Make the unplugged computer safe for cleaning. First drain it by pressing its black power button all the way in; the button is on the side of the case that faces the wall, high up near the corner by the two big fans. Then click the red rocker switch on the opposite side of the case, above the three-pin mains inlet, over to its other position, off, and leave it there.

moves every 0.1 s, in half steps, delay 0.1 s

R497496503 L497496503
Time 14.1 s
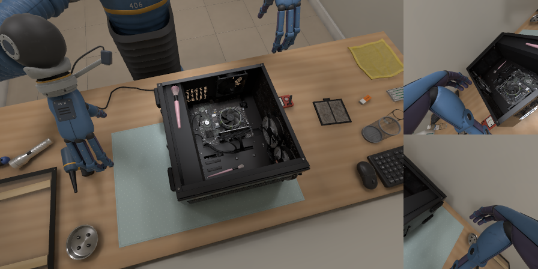C567 R439618296500600500524500403116t515473639i523611642m506611642r489611637e323614350 L549608377500600500476500597116t515527639i523389642m506389642r490388637e610620482

Rt508505502i500504499m500501500
Rt539529504i501518493m500510500r500505499
Rt567567490i502529487m499533495r498520496
Rt562600465i503540475m499541490r495534488
Rt517610446i502525483m498541482r493539480
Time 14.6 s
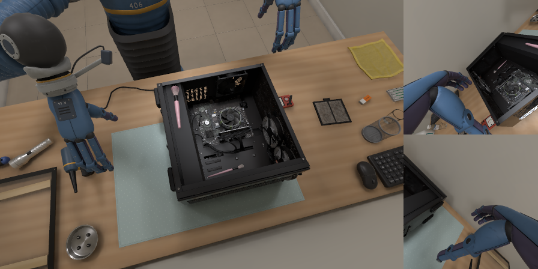C567 R439618297500600500524500403101t573519637i525635632m506635640r488626635e323614350 L549608377500600500476500597116t515527639i523389642m506389642r490388637e610620482

Rt482580456i501513489m499527482
Ri501508491m499512489r497513490
Rt485511496i501504496m500501499r499506494
Rt491498506i502492508m500468519r500488510
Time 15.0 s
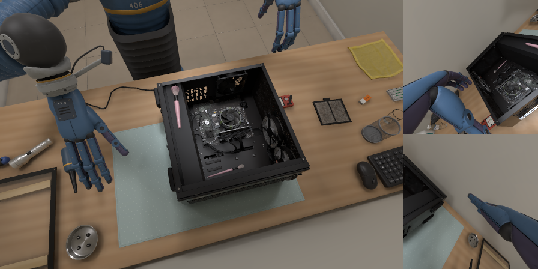C567 R439618297500600500524500403032t569616586i527658614m504668621r482659616e323614350 L549608377500600500476500597116t515527639i523389642m506389642r490388637e610620482

Rt489488515i503477520m500397517r504430527
Rt481481518i503472521m501369464r508377494
Rt475480513i501472517m501407428r509389440
Rt480488505m501467438r504444422
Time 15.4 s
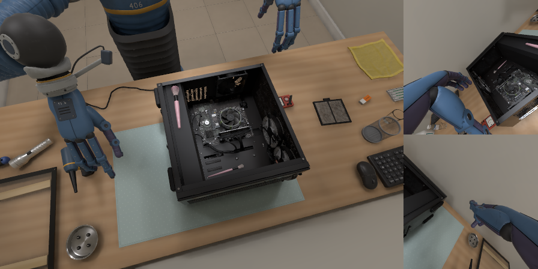C567 R439618297500600500524500403000t552602603i530633635m505541616r490555629e323614350 L549608377500600500476500597116t515527639i523389642m506389642r490388637e610620482

Rt490493502i499490505
Rt496495502i500496502m500500492r500502486
Rt498497501m500501493r500501496
Lt508495502i500496499m500499500
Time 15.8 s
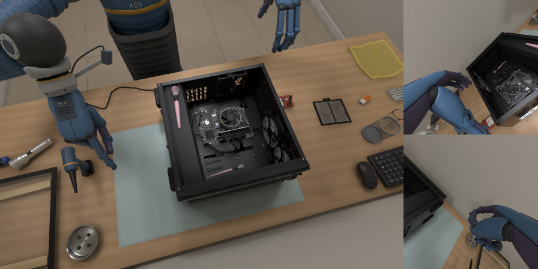C567 R439618297500600500524500403000t536591607i530619642m505530571r491528563e323614350 L549608377500600500476500597116t515527639i523389642m506389642r490388637e610620482

Lt539471504i501482493m500491500r500495499
Lt567433490i502471487m499466495r498480496
Lt562400465i503461475m499458490r495463487
Lt516390446i502475483m498458482r494464484
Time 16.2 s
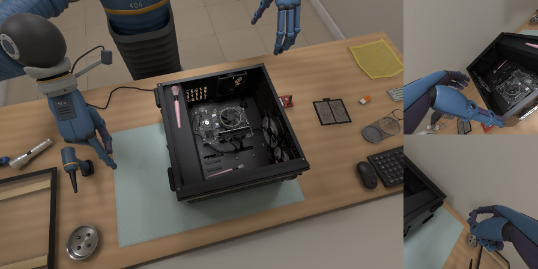C567 R439618297500600500524500403000t535590606i530618642m505531567r492528561e323614350 L549608377500600500476500597101t573481637i525365632m506365641r488374635e610620482

Lt480419455m499474483r495476484
Lt478463479i501492492m499488489r497488489
Lt488491497i499499499m500499498r498493493
Lt496511510i491529521m499535520r500511509
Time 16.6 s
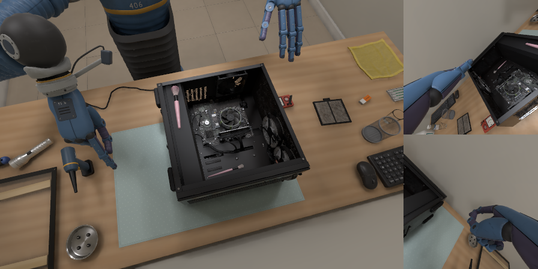C567 R439618297500600500524500403000t535590606i530618642m505530567r492528561e323614350 L549608377500600500476500597033t571385586i527343615m504332622r482341616e610620482

Lt488527515i488575535m499594519r503564526
Lt475544512i491598524m502623472r507616498
Lt460553497i497576505m503591438r508607447
Lt467540492i500537496m504536444r507558435
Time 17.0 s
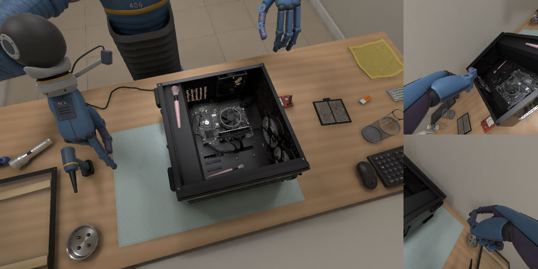C567 R439618297500600500524500403000t535590606i530618642m505531567r492528561e323614350 L549608377500600500476500597000t551419601i514430649m504451621r486438631e610620482

Lt479524491
Lt493507495i500505498m500500494
Lt497504498i501505498r500500494
R499500517499504496500 L501500486501498499500i501505498
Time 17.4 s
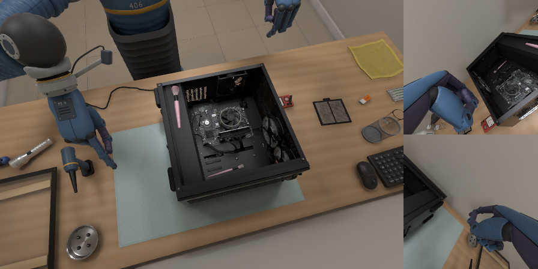C567 R439618297500600500524500403000t535590606i530618642m505530567r492528561e323614350 L549608377500600500476500597000t523451591i514452644m507465582r491469575e610620482

R502502544496510490500 L506504465504496499500i501504499
R506506573492514485500 L512510441508494500500
R509508594491518481500 L517514423510492502500
R511512605491522478500 L520520415511492501500
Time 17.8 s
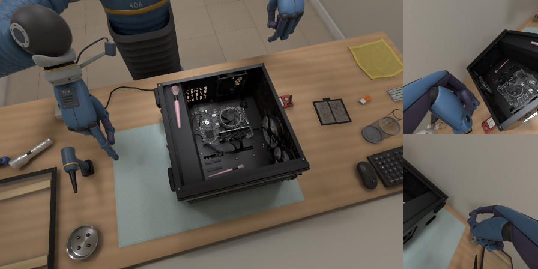C567 R441619308508600496515494401000t535590606i530618642m505531567r492528561e319616351 L552610368499600505473495596000t522453590i516458643m506465581r491469571e608621471

R514514608491524475500 L522520413511492498500e479500425
R517516609491524475500 L520520412510490499500e476498425
R518516607490522477500e509498498 L520520412510490499500e473498425
R520518606491522478500e505456503 L522522413510490499500e472502423
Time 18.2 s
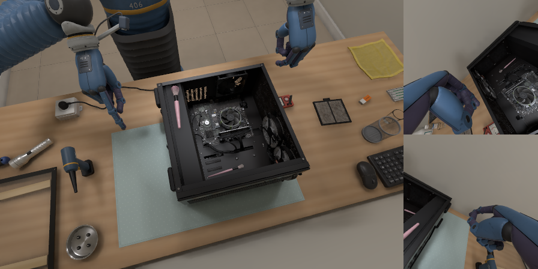C567 R446623330524596485496486401000t535590606i530618642m505530567r492528561e318618351 L557615349498599514467486593000t522453590i516458642m506465581r491469571e602620455

R521518607493522477500e508422506 L522518413510490499500e467498425
R524524608491524475500e524412506 L522524413510492499500e464498424
R524524605491524475500e544404507 L520522412509492498500
R527528602491524475500e562398506 L520524415510490499500
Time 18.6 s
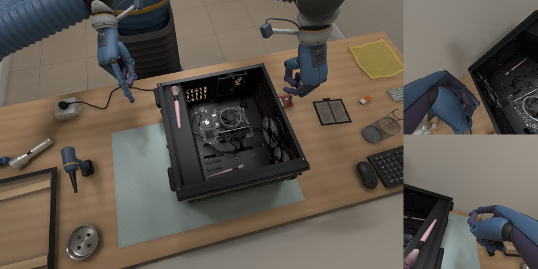C567 R452628352537589472476480405000t535590606i530618642m505531567r492528561e323599352 L562621330496597522461478589000t522453590i516458642m506465581r491469571e595619440

R529534601493524477500e587398508 L520526415511490498500
R534536598493524477500e613400509 L522524413511492498500
R536542594490524477500e636398517 L522526413509492498500
R539548588490524477500e657406525 L521528416509490498500
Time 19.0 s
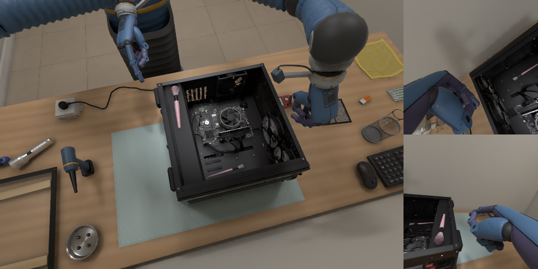C567 R460635372546579459456480412000t535590606i530618642m505531567r492528561e347576355 L566627311495595531455470584000t522453590i516458642m506465581r491469571e584617424

R541552582491522475500e667420536 L520528420510490499500
R543560572493522477500e679434549 L517530420510492499500
R545568559491524478500e680472542 L517532420509492498500
R547572546491522478500e666514529 L518532424509492498500
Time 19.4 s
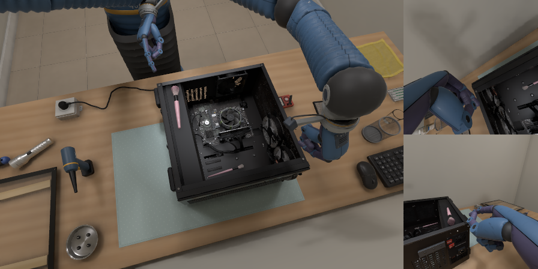C567 R469648388551566445439482423000t535590606i530618642m505531567r492528561e385562364 L571635294492592539449463578000t522453590i516458642m506465581r491469571e569614407

R542570532495516483500e632540518 L516530431507492499500
R531560520498510489500e594542512 L510526442506494497500
R522548513e562538506 L507520456
R515536508499502499500 L504514472500498497500
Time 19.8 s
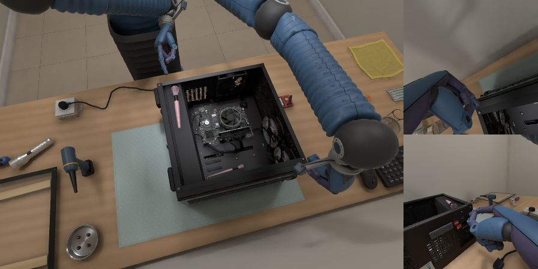C567 R478661393551558437429486430000t535590606i530618642m505531567r492528561e405567367 L574641281489589544445458572000t522453590i516458642m506465581r491469571e552611395

R510522505500500500500 L505506485
R504512502 L500502494
hold
hold
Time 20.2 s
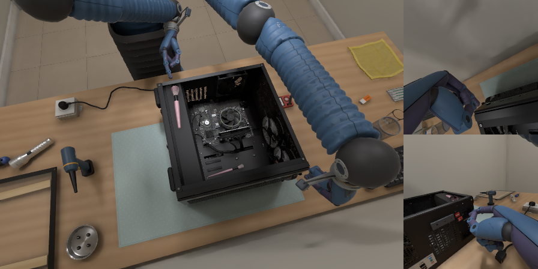C567 R480667394551558436429487431000t535590606i530618642m505531567r492528561e411572367 L576644276490589544444458572000t522453590i516458642m506465581r491469571e540609388

R499496501 L497496505
hold
hold
hold
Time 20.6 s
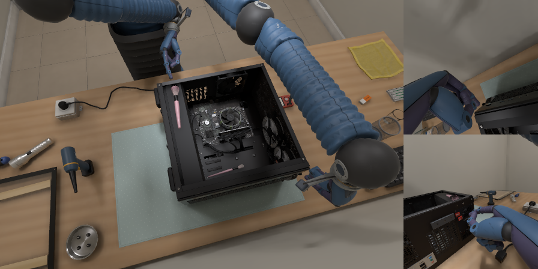C567 R480667393551558437429487431000t535590606i530618642m505530567r492528561e411572367 L576644276490589544444458572000t522453590i516458642m506465581r491469571e539609388

hold
hold
R497494503
R496494504
hold
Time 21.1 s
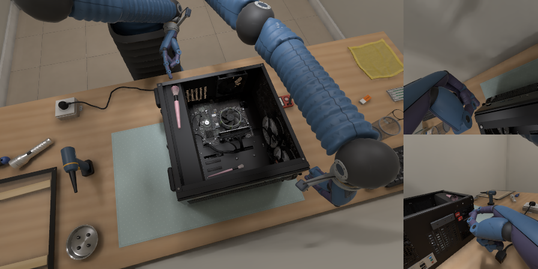C567 R480667394551558437429487431000t535590606i530618642m505531567r492528561e411572367 L576644276490589544444458572000t522453590i516458642m506465581r491469571e540609388

hold
hold
R506502500 L491512508
R511508501 L488530511
R517514498 L495542510
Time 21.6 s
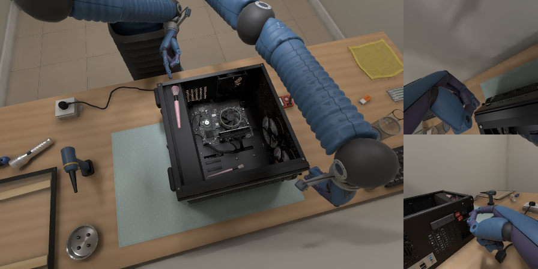C567 R481667394551558437429487431000t535590606i530618642m505531567r492528561e411572367 L575645276490589544444458572000t522453590i516458642m506465581r491469571e541610389

R520516495 L495542507
R519514494e510524493 L493532507
R514512495e506528489 L494520511
R512508495e505526490 L493508517
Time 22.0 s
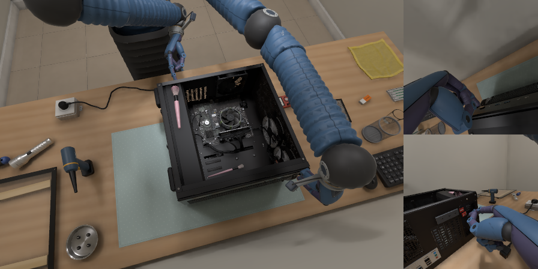C567 R486671392551558437429487431000t535590606i530618642m505530567r492528561e415577367 L575655277490589544444458572000t522453590i516458642m506465581r491469571e550618392

R510506493e503522492 L492498521
R506502495 L493496522
R501500499 L495498521
L495500518i500504498
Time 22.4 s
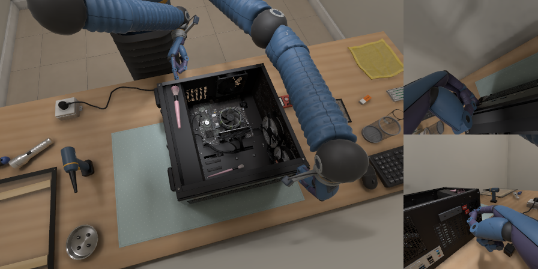C567 R488673391551558437429487431000t535590606i530618642m505530567r492528561e415579366 L574656280490590543444459572000t522453590i515454644m506465581r491469571e556620396

hold
R499496501 L498502513503500500500
L499502511
hold
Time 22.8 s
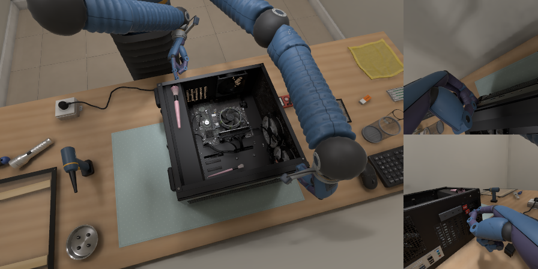C567 R488673391551558437429487431000t535590606i530618642m505531567r492528561e415579366 L573656280491590543445459573000t522453590i515451644m506465581r491469571e556620397

Li501509497
Li501510496
Li501511496
L501502504i501512495
R499496499 L506500492i501513495
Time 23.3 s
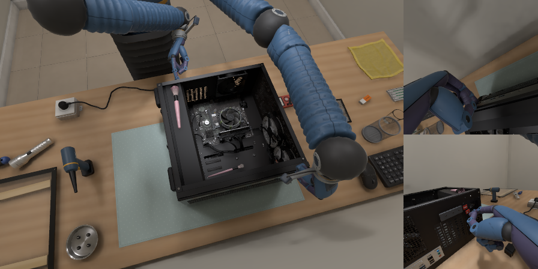C567 R488673391551558437429487431000t535590606i530618642m505530567r492528561e415579366 L573656280490590543445459573000t522453590i515452644m506465581r491469571e556620397

R499496493 L506482486i502514495
R499496490e488512489 L505454488i502512495
R499496487e485516486 L506424497i500502500
R501498486e488520487 L514406512i499497501
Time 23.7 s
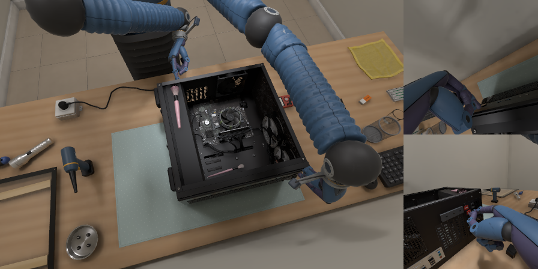C567 R488673389551558437429487431000t535590606i530618642m505530567r492528561e413580364 L576648277490589544445458572000t522453590i517467639m506465581r491469571e546613391

R505496488e491514490 L523396528i499496502
R506496489e492512491 L532400541i499497501
R505498490e493516493 L533422548i499496502
R505498488500500500500e489510491 L524438545
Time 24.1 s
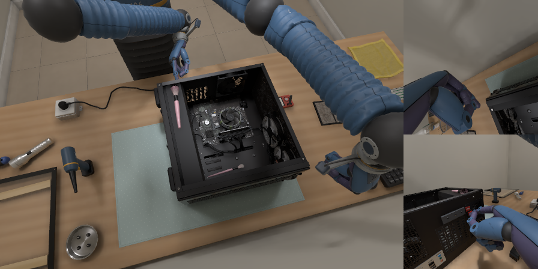C567 R490673386550558436429486431000t535590606i529618642m505530567r492528561e412583363 L583628284490589544445459572000t522453590i516462641m506465581r491469571e548602394

R502498490e490508492 L512462532i499497501
R500498492i502502499 Li500497501
Ri503503499
Ri505504498
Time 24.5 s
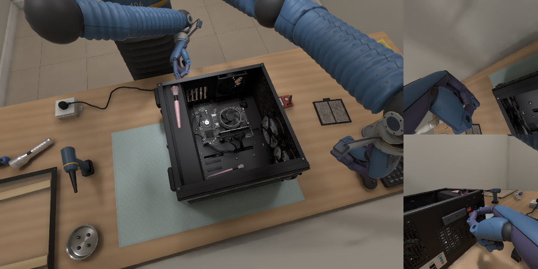C567 R490672385549558435428486433000t535590606i527615643m505531567r492528561e411583362 L585623288490589544445458572000t522453590i516459642m506465581r491469571e552601397

Ri505505498 L497498503
R495500507i505506497e500494503
R487500525e512482513
R476478543i503505498e513454526
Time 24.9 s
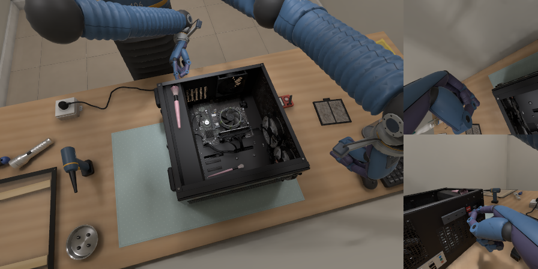C567 R489673387550558436428486432000t535590606i532620641m505531567r492528561e413582364 L585624287490589544445458572000t522453590i516458642m506465581r491469571e552601397

R465446553i499500501e504430534 L495494507
R455422549i497498502e479418530
R447410534e453418523 L497492505
R447420518e441434512
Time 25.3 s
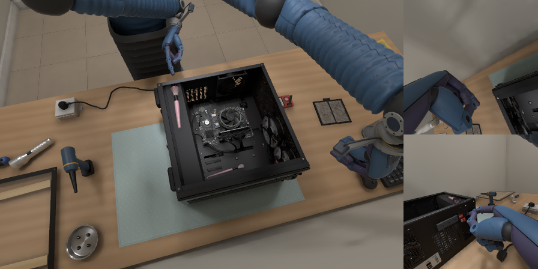C567 R482661396551558436429486431000t535590606i530620642m505531567r492528561e412569369 L585623288490589544445458572000t522453590i516458642m506465581r491469571e553601397

R456432505i500499500e442450507
R473456503
R489482502
R499494501
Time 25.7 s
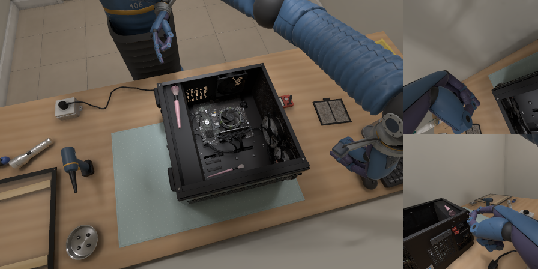C567 R474650398551558436429487431000t535590606i530618642m505531567r492528561e401558372 L585623288490589544445458572000t522453590i516458642m506465581r491469571e552601397

hold
hold
hold
hold
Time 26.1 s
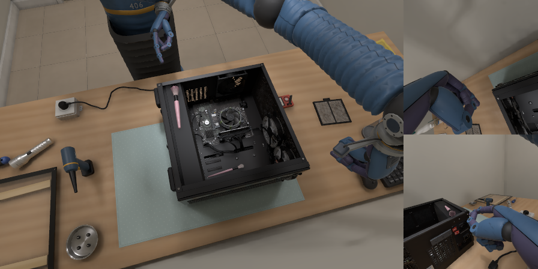C567 R474650398550558436429486431000t535590606i530618642m505531567r492528561e401557372 L585623288490589544445458572000t522453590i516458642m506465581r491469571e552601397

hold
hold
hold
hold
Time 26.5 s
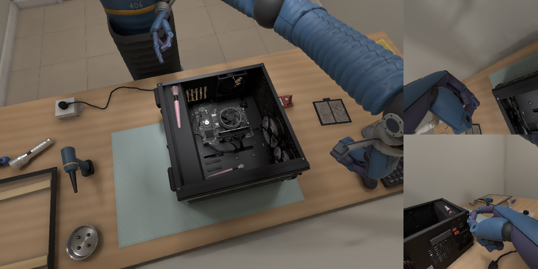C567 R474650398550558436429486431000t535590606i530618642m505531567r492528561e401557372 L585623288490589544445458572000t522453590i516458642m506465581r491469571e552601397

hold
hold
hold
hold
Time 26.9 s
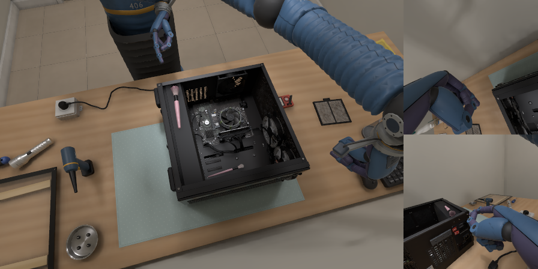C567 R474650398550558436429486431000t535590606i530618642m505531567r492528561e401557372 L585623288490589544445458572000t522453590i516458642m506465581r491469571e552601397

done
